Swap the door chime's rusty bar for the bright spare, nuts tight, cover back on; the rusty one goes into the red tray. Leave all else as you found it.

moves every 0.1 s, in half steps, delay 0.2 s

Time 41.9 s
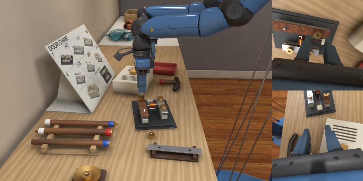C525 R513591526505571430400500492036e583535537 L504606479500600500492500600032e571527441

L500534500
L500546500501502502500
L500544500
L500530500
L500512500
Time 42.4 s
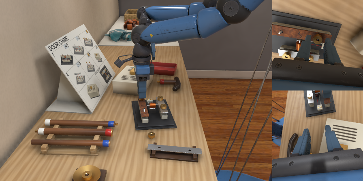C525 R513591526505571430400500492036e583535537 L504614479500600500492500600032e569525442

L500502500
hold
L502500499500500500468
hold
hold
hold
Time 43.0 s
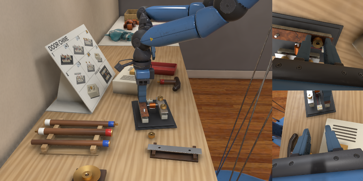C525 R513591526505571430400500492036e583535537 L504617479500600500492500600032e567523443

hold
hold
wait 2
L500498500500456500500
L500498500500412500500
L500498500500398500500
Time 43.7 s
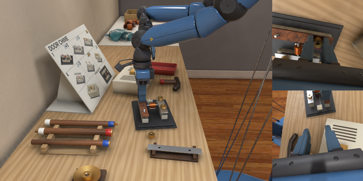C525 R513591526505571430400500492036e583535537 L504617479500600500492500600022e567523443

L499498498500396500500
L499498498500396500500
L499498498500398500500
L499498498500398500500
L499498498500396500500
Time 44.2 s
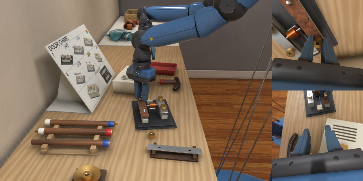C525 R513591526505571430400500492036e583535537 L504617479500600500416500554022e567523443

L499498498500396500500
L501498497500396500500
L501498497500398500500
L501498497500398500500
L502498499500396500500
